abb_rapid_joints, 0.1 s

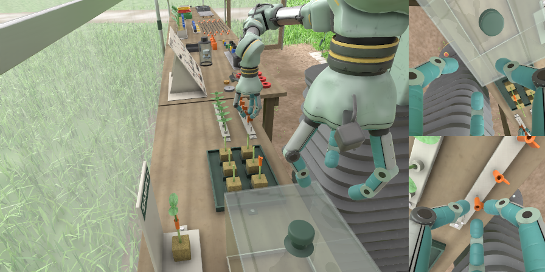R joints 76 66 -96 138 -138 98 41, 318 -282 61, 0 1 -100, -100 -4 0, 21, tips 0 -19 147, 16 9 147, -16 9 147. L joints 139 68 -121 127 -104 112 19, 346 333 290, 0 0 -100, 100 1 0, 54, tips 0 35 147, 30 -18 147, -31 -17 147. Torso joints 389. Base. Camera 520 596 539, -3 -84 -54, -99 8 -7
T_ROB_R: MoveAbsJ [75.9,65.8,-96.0,137.9,-137.9,97.9,41.4], vmax, fine, tool0;
T_ROB_R: g_MoveTo 21.1;
T_ROB_R: Set_thumb [0.0,-18.5,146.7];
T_ROB_R: Set_index [16.1,9.4,146.6];
T_ROB_R: Set_middle [-16.0,9.1,146.7];
T_ROB_L: MoveAbsJ [138.5,67.6,-120.6,126.8,-104.3,112.3,18.8], vmax, fine, tool0;
T_ROB_L: g_MoveTo 53.9;
T_ROB_L: Set_thumb [0.0,34.7,146.8];
T_ROB_L: Set_index [30.1,-17.7,146.9];
T_ROB_L: Set_middle [-30.8,-17.1,147.0];
Set_torso [388.8];
Set_base [0.0,0.0,0.0];

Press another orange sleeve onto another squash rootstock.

T_ROB_R: MoveAbsJ [72.9,65.7,-96.9,136.4,-140.5,95.8,43.1], vmax, fine, tool0;
T_ROB_R: g_MoveTo 21.8;
T_ROB_R: Set_thumb [0.0,-18.6,147.1];
T_ROB_R: Set_index [16.2,9.4,146.6];
T_ROB_R: Set_middle [-16.6,9.7,146.7];
T_ROB_L: MoveAbsJ [138.5,67.5,-120.6,126.8,-104.3,112.3,18.8], vmax, fine, tool0;
T_ROB_L: g_MoveTo 54.3;
T_ROB_L: Set_thumb [0.0,34.9,146.9];
T_ROB_L: Set_index [30.0,-17.7,147.0];
T_ROB_L: Set_middle [-30.6,-17.1,147.1];
Set_base [0.1,0.1,0.0];
